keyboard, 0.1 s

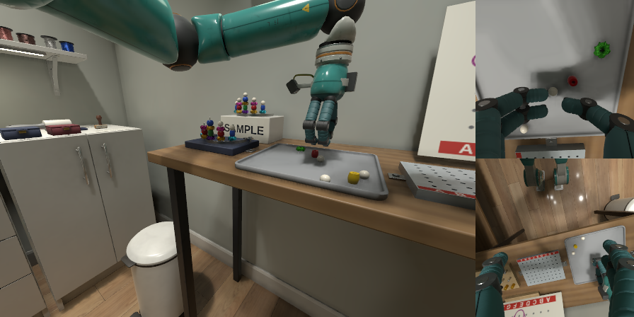R 169 -128 132, 0 100 0, -70 0 71, 126, tips 0 -75 146, 12 74 147, -12 74 147. L 174 75 361, 0 100 0, 64 -1 77, 16, tips 0 17 129, 12 -16 131, -12 -16 130. Base. Camera 917, 0 28 96, 100 0 0

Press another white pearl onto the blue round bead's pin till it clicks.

L> x1
